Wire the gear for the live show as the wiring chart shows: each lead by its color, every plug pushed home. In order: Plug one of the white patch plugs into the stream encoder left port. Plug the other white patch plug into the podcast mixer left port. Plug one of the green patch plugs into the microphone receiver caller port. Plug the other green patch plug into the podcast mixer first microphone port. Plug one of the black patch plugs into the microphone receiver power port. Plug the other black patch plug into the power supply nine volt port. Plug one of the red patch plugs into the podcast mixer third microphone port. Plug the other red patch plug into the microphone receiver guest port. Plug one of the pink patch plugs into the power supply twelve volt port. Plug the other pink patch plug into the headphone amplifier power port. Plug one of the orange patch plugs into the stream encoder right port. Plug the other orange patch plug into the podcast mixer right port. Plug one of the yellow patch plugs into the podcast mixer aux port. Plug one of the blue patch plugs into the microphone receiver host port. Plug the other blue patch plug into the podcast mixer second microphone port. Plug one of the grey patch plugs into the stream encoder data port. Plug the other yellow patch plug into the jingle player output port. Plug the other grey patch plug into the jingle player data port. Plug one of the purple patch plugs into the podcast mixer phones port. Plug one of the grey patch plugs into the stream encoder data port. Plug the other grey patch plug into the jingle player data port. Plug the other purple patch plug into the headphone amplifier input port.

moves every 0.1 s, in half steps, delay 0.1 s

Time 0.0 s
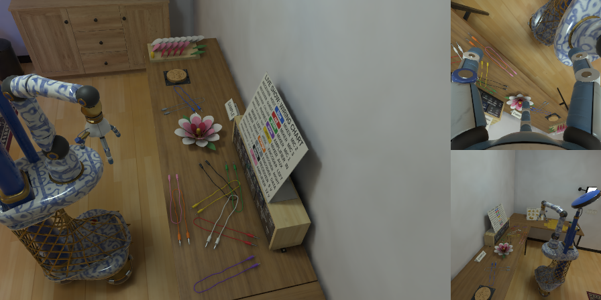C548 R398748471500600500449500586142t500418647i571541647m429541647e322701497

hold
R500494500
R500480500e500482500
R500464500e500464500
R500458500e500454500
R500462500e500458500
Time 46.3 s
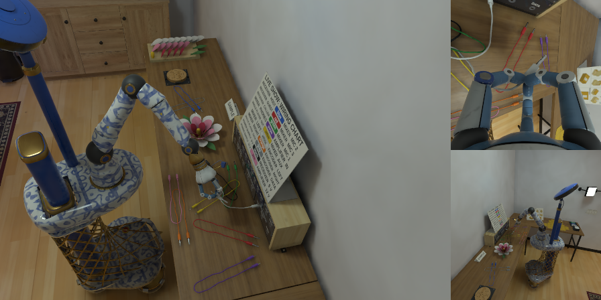C548 R511806458550577460477468408001t500490633i506503629m494508633e425705511

R514504518501462497500t500511492i492496494m513488488
R513506516501462497500
R513508516501462497500
R514510518499462498500
R514510518501462497500
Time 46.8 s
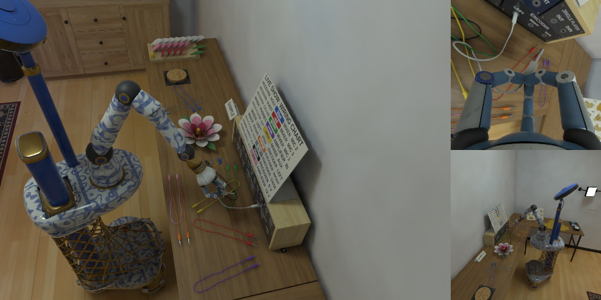C548 R515808463562576479509467406001t500491633i506502629m496509633e424701492

R513514516501462497500
R513516516501462497500
R519520520502460499500
R528524521502462499500e518526414
R545532518503470497500
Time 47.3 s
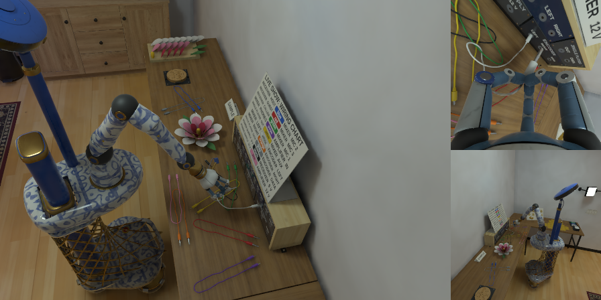C548 R521813469566575503542466416001t500491633i506502629m497509633e426704472

R559538521504478498500
R564540519502488499500
R562538513
R551530513
R538522508
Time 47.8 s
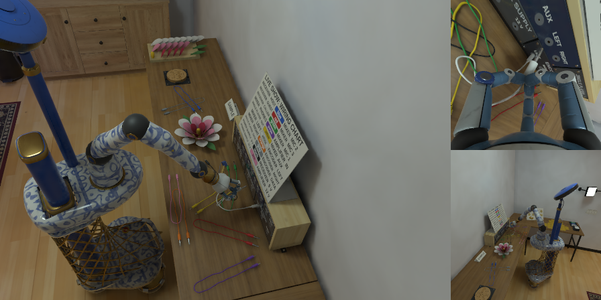C548 R536822474566574511551466421001t500491633i506502629m497509633e439716465

R519512503
R507506501t500509494i493498496m509488490
Rt500508495i495499497m507489492
hold
R500500500500502500500
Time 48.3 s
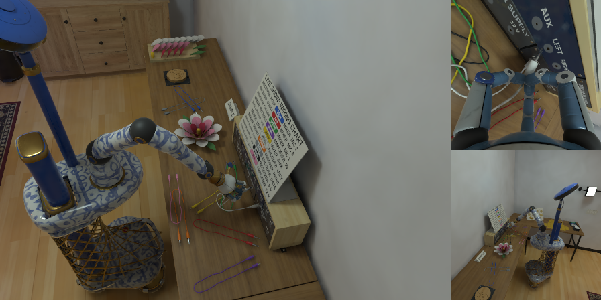C548 R539824474566574511550466420001t500491633i507502629m497509633e441718465

R498500501500506500500m508489492
R498502501500512500500
R501504502500516500500
R501504502500520500500t500509494i494498496m508488491
R501502502500518500500t500508495
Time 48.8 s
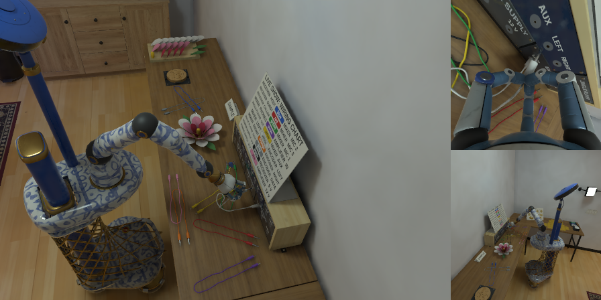C548 R539824474567574505543467416001t500491633i507502629m497509633e443716476

R501500502500514500500t500509494
Rt500508495
Rm508489491
hold
hold
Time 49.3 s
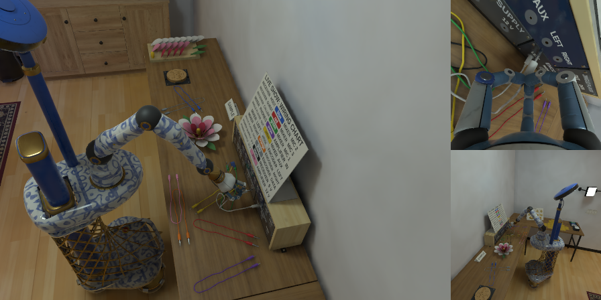C548 R539825474567574500536467413001t500491633i507502630m497509633e444716481

hold
R503498501
R507498501
R510498502498500501500
R510500502
R510500502
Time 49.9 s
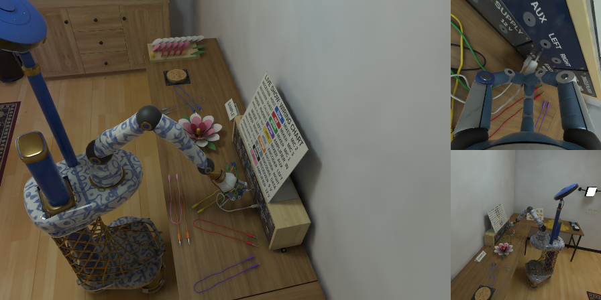C548 R540824475567574499536466413001t500491633i507502630m497509633e444717482

R510498502
R510498502
R508500503
R507500501
R509500501
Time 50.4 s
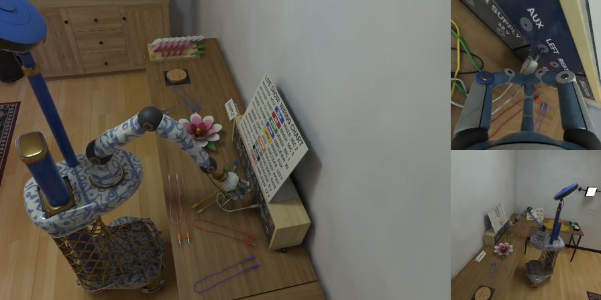C548 R543824475567574499536466413001t500491633i507502630m497509633e445718481

R508502499
R506502500
R505500502
R508498503t500509494
R510498502t500510493i492497495m510488489
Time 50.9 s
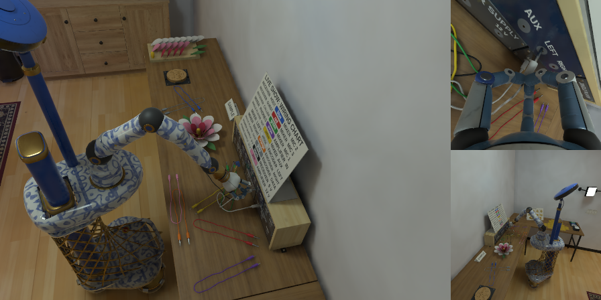C548 R544825475567574499536466413001t500491633i507502629m496509633e446719481

R500500500t500511492i491496493m512487487
hold
hold
hold
hold
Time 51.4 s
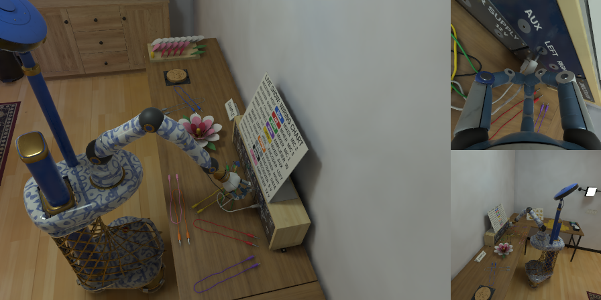C548 R544825475567574499536466413001t500491633i506502629m497509633e446719481

hold
R498498501t500510494i493497496m509488490
R496500500t500508495i494498497m508489492
R493500499m508489491
R493498499501502502500t500509494i494498496
R496498500500506506500
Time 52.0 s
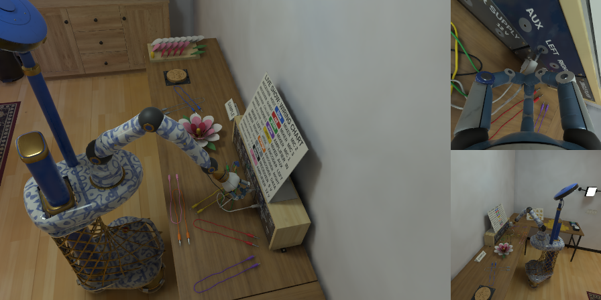C548 R543825475567574499536466413001t500491633i506502630m497509634e446718481

R498498501501506508500
R501498502500506506500
R503498501m509488491
R508500503
R508502499
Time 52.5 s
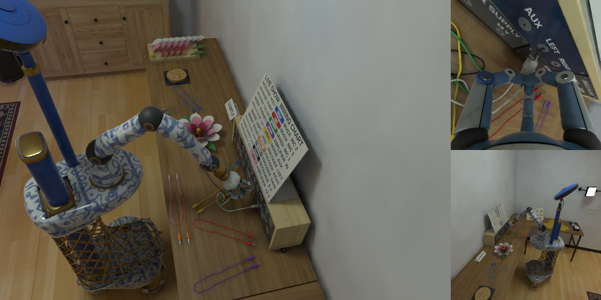C548 R544825476563577496534468412001t500491633i506502630m497509634e446718482

R506502500
R506500500
R508500503i493497496m509488490
R500500500t500510493i492497494m511487488
Rt500511493i491496494
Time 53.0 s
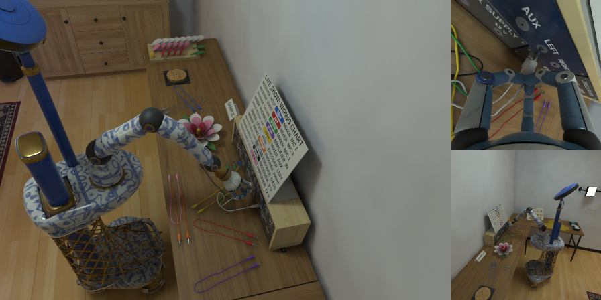C548 R544825475563577496534468411001t500491633i506502630m497509634e446719481

hold
hold
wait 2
Rt500509494i493498496m509488491
R497500499
R493500499501500502500m509488490
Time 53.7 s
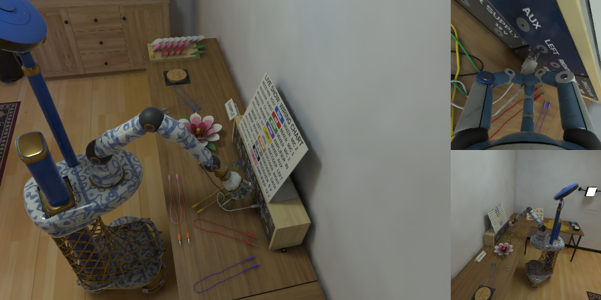C548 R544825475564577497534468412001t500491633i506502630m497509634e446719482

R493500499500502504500
R496498500500504506500
R498498501500504506500
R498498501500504506500
R503498501
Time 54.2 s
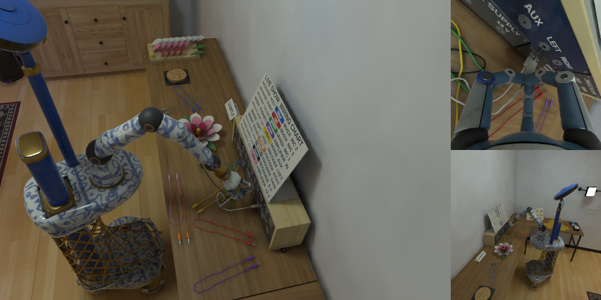C548 R543825475560580495533470411001t500491634i506502630m497509634e446718481

R505500502501502502500
R507502501
R506502500
R506502500
R507500501
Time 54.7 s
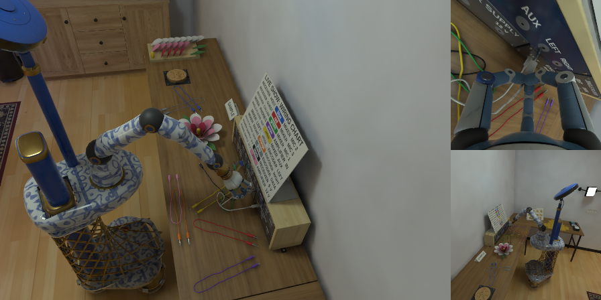C548 R544825475559581495532471410001t500491634i506502630m497509634e447720481

R510498502t500510493i493497494m510488489
R500500500t500511492i491496493m512486487
Rt500512492i490496493
hold
hold
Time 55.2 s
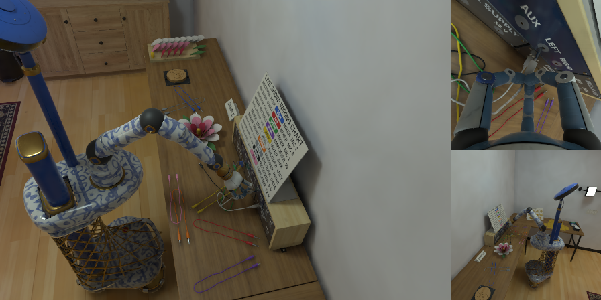C548 R544825475559581495532471410000t500491634i506502630m497509634e447720481

hold
hold
Rt500510493i492497494m510487489
R497500499t500509494i493497495m509488490
R493500499
R491498499498498496500
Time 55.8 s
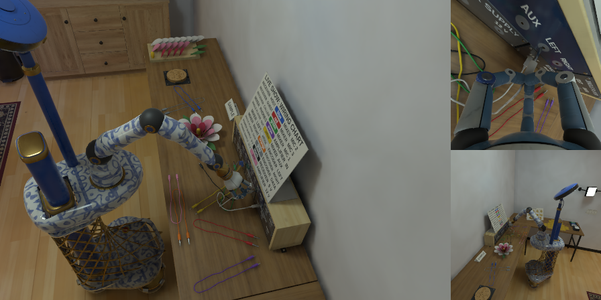C548 R543825475559581495532470410001t500491634i506502631m497509634e446719481

R494496500499494492500
R496498500500492489500
R497496499500492489500
R501498502
R505498502
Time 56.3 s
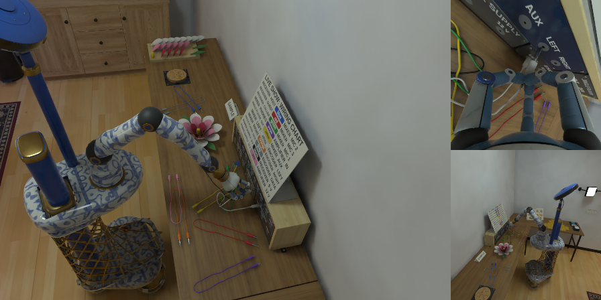C548 R543824475565576498535467412001t500491634i506502631m497509634e445718481

R507502501
R506502500
R507500501
R507500501
R507500501t500510493m510487489
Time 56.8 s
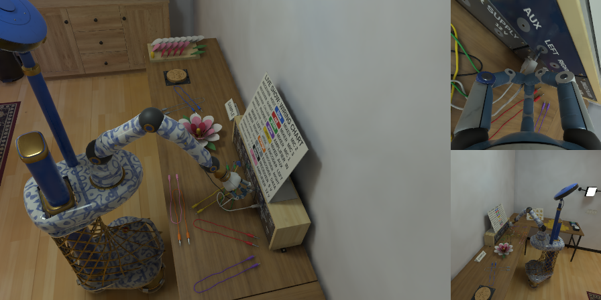C548 R544825475565576498535467412001t500491634i506502631m497509634e446719481

R500500500t500511492i491496493m512486487
hold
hold
hold
hold
hold
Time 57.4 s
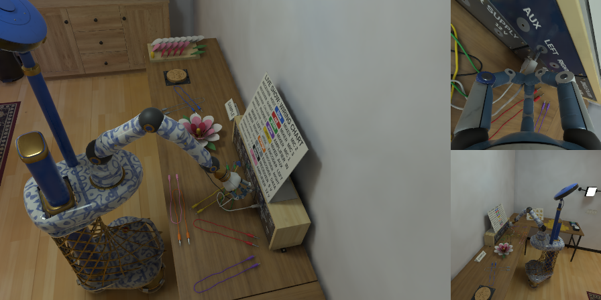C548 R544825475565576498535467412000t500491634i506502630m497509634e446719481

R500500500t500509494i493497495m509488490
R497500499
R495500498
R497498497
R501496497
R504498498
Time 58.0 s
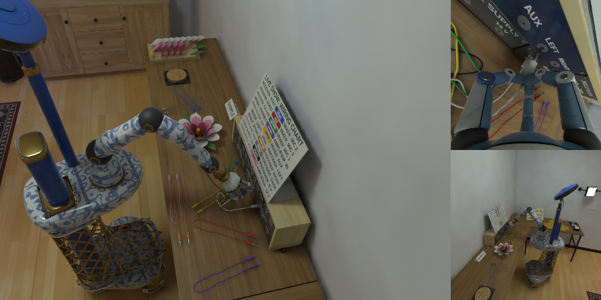C548 R544825475565576498535467412001t500491634i506502631m497509634e446718480

R506500500
R507500501
R508500503t500510493m510487489
R500500500t500511493i491496494m511487488
Rt500511492i491496493m512486487
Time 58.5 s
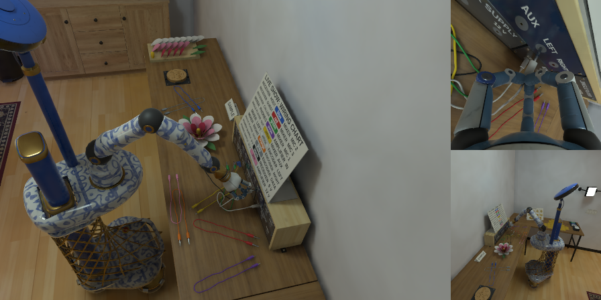C548 R544825475565576498535467412001t500491634i506502631m497509634e446719480

R500500500
hold
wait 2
Rt500512491i489495492m513486486
R498500501t500510493i492497494m510487489
R496500500i493497495m509488490
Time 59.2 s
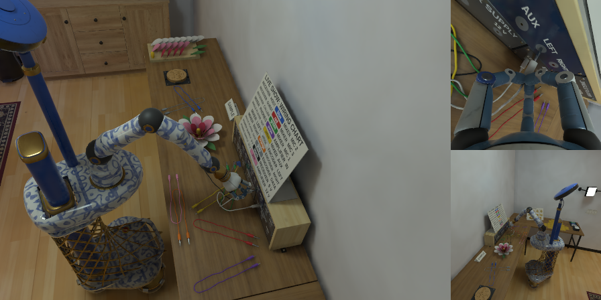C548 R544825475565576498535467412000t500491634i506502631m497509634e446719480

R497502497
R498502496
R502502499
R505500502
R507500501
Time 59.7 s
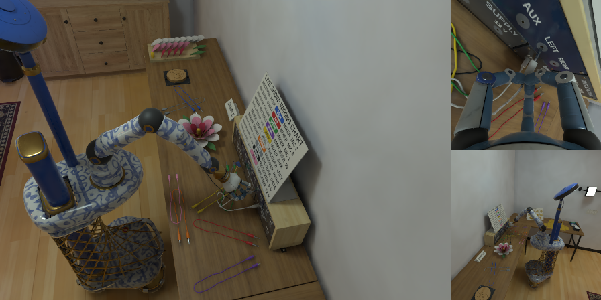C548 R544825474565576498535467412000t500491634i506502631m497509634e446719480

R507500501
R507500501
R508498503
hold
hold
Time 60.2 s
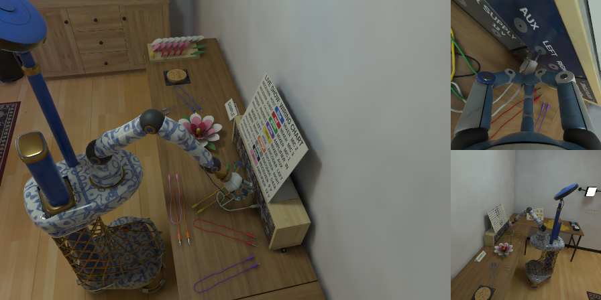C548 R546825475565576498535467412000t500492634i506502631m497509634e447720480

R500500500
hold
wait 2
R504498498
R508500499
R512500502
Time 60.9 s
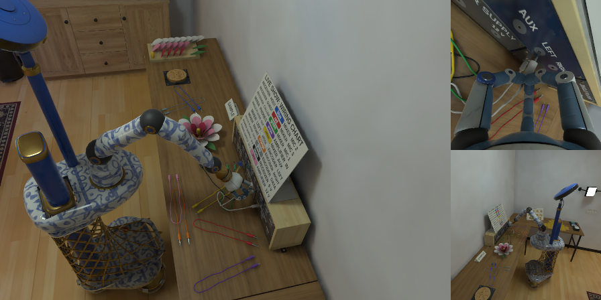C548 R546825475565576498535467412000t500492634i506502631m497509634e447720480

R514498503499500498500i492497494m511487489
R519498505t500511492i490496493m512486487
R522500506t500512492i489495492m513486486
R525500507t500512492
R525500507
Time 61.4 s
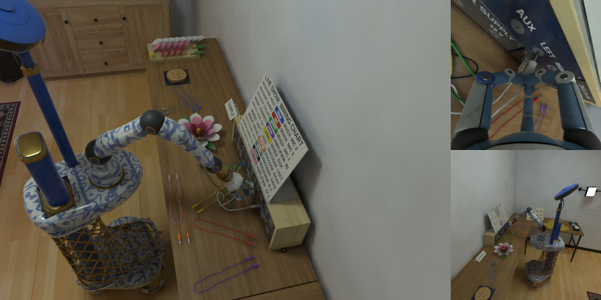C548 R547825475565576497535467412000t500491633i506502630m497509634e448721480

R527500508
R530500509
R504504500500500500500
R504504500
hold
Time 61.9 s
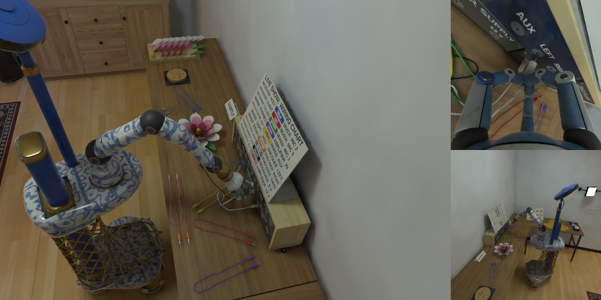C548 R547825475565576497535467412000t500491633i506502630m497509634e448721480

hold
hold
hold
R505500502501502502500
R505500502502506504500
R504500505502508504500
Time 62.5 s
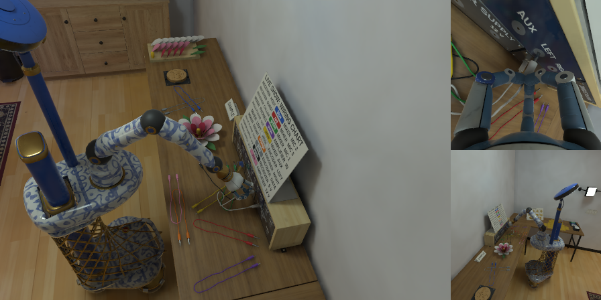C548 R547825475564577497534468412000t500491633i506502630m497509634e448721481

R504498505502508504500
R506500504
R510500502
R512500504
R515500505
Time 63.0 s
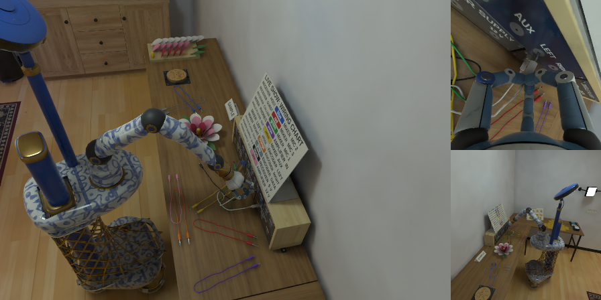C548 R547825475562578495531469410000t500491633i506502630m497509634e448721482

R517502504
R517502504
R512500502
R514502503
R517502504500500500500
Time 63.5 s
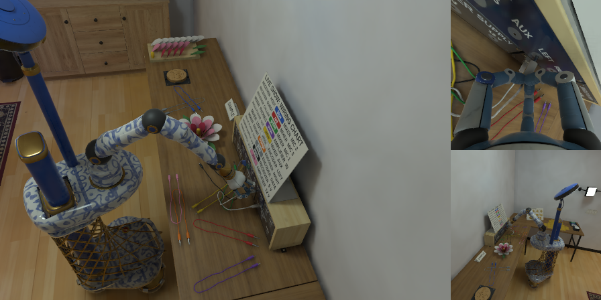C548 R548825476562578495531469410000t500491633i506502630m497509634e449722482

R519500505
R521502504
R524502505
R526502504
R528502504
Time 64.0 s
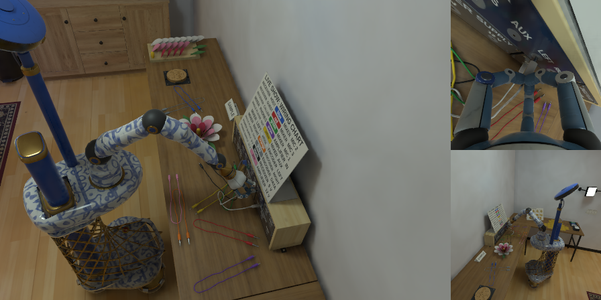C548 R549825476561579494531469410000t500491633i506502630m497509634e449723482

R523502503
R516500502
R518502501
R519502503
hold
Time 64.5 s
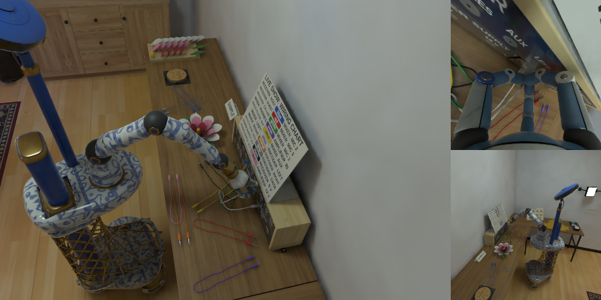C548 R551825477561579495532469410000t500491633i506502630m497509634e450724482

hold
R511502500t500511493i491496494m512489488
R504502498t500497504i504504505m499497500
R501502497t500476512i523515515m476511511
R499502498t500465513i534522516m464518512
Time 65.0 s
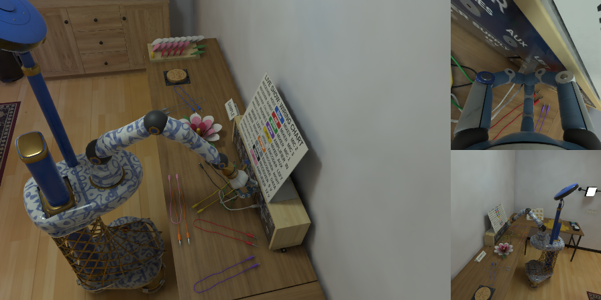C548 R551825477562578495531469410006t500487637i508503633m492509637e450723482

R490496498t500464509i538524514m466515509
R480490493t500482502i542526512
R452472488499500503500i521513502
R430460484500500506500i514507500
R421460481501500508500t500499500i500499499
